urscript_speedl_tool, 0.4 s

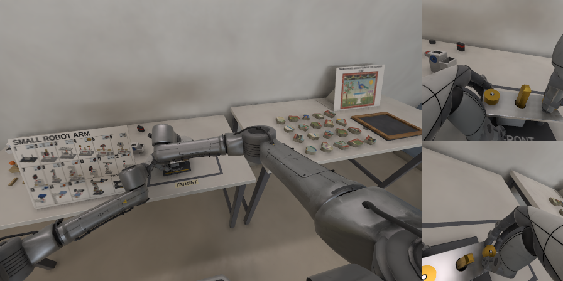R -135 562 533, -1 100 -1, 54 1 84, 17, tips 16 33 134, 26 66 135, 6 67 135, -11 44 64. L -224 607 511, 56 73 39, 52 5 -85, 55, tips 13 -18 134, 25 -90 135, 7 -88 135, -11 -44 70. Base. Camera 637, 0 66 75, 100 0 0

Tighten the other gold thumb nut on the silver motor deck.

speedl(in_tool([0.000, 0.002, 0.001, 0.00, 0.01, -0.26]), a=5) # right
rq_move(205) # right
set_thumb([-0.003, -0.029, 0.005]) # right
set_index([0.003, 0.016, 0.003]) # right
set_middle([0.000, 0.014, 0.003]) # right
set_ring([0.000, 0.001, 0.005]) # right
speedl(in_tool([0.001, 0.000, 0.000, 0.00, 0.00, 0.00]), a=5) # left
rq_move(103) # left
set_thumb([0.000, 0.000, 0.000]) # left
set_index([0.000, 0.000, 0.000]) # left
set_middle([0.000, 0.000, 0.000]) # left
set_ring([0.000, 0.000, 0.000]) # left
set_base([0.000, 0.000, -0.002])
